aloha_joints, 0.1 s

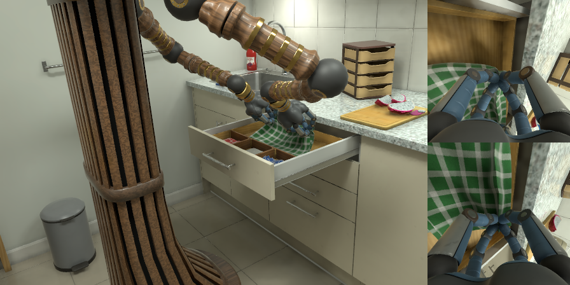R joints 48 60 -121 113 4 -72 135, 673 -113 868, 69 0 -72, 52 -70 49, 7, tips 0 -14 174, 13 -2 172, 0 12 172, -14 -2 173. L joints 47 61 -122 113 4 -72 -43, 673 115 868, 70 0 -72, 51 71 49, 4, tips 0 14 174, 10 -1 172, 0 -10 171, -7 2 170. Torso joints 455. Base. Camera -431 -1204 1413, 47 81 -35, 84 -53 -8
[0.818, 1.073, -2.127, 1.966, 0.075, -1.263, -0.742, 0.02, 0.000, 0.014, 0.174, 0.010, -0.001, 0.172, 0.000, -0.010, 0.171, -0.007, 0.002, 0.170, 0.834, 1.046, -2.110, 1.964, 0.073, -1.263, 2.354, 0.04, 0.000, -0.014, 0.174, 0.013, -0.002, 0.172, 0.000, 0.012, 0.172, -0.014, -0.002, 0.173, 0.455, 0.000, 0.000, 0.000]

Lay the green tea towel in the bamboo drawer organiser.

[0.816, 1.048, -2.143, 1.921, 0.003, -1.230, -0.717, 0.00, 0.000, -0.005, 0.161, -0.017, 0.000, 0.151, 0.000, 0.016, 0.152, 0.015, 0.000, 0.153, 0.828, 1.030, -2.129, 1.919, 0.005, -1.229, 2.386, 0.00, 0.000, 0.003, 0.161, -0.014, 0.000, 0.153, 0.000, -0.014, 0.153, 0.014, 0.000, 0.152, 0.455, 0.000, 0.000, 0.000]
